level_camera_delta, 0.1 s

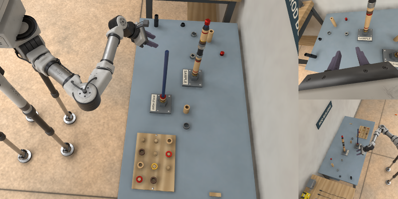R 24 1056 929, 72 67 18, 24 1 -97, 45. Base. Camera 1267, 0 87 49, 100 0 0

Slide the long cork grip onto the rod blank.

R500501501500500500500 B508520500
